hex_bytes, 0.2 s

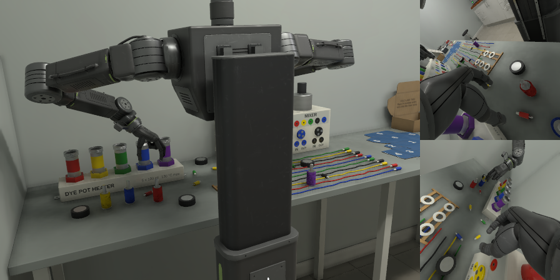R 130 297 1393, -1 100 0, -96 -1 -28, 12, tips 13 22 104, 13 57 105, 5 36 62, -8 34 55, -18 33 49. L -229 381 1185, -1 100 0, -100 -1 -4, 63, tips 12 -1 105, 20 -77 106, 5 -76 106, -8 -34 53, -18 -34 48. Base. Camera 528, -1 27 96, 100 4 0

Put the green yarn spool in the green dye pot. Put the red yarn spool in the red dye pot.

82A59F86E8137FA659F5780E8927E181476D7E08007FF7D47F68027EB7FB80B7EC98477D8EC80E80277738180080080080080080080080080080080080C8007FE80F800800800
